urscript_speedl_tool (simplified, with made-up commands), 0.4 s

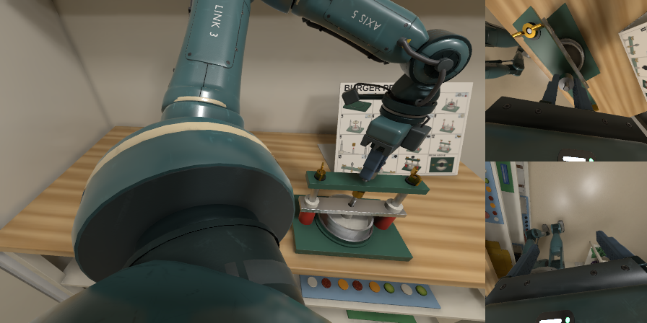R 350 220 -269, 0 100 0, 30 0 -95, 110. L 262 277 311, 0 100 1, 78 -1 63, 27. Base. Head 72 39. Camera 483, 0 64 77, 100 0 0

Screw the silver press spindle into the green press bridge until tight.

right: speedl(in_tool([0.000, 0.000, 0.000, 0.00, 0.00, 0.00]), a=5)
right: rq_move(0)
left: speedl(in_tool([0.001, -0.001, 0.000, -0.01, -0.01, 1.82]), a=5)
left: rq_move(255)
set_base([0.000, 0.000, 0.000])
set_head([0.00, 0.00])
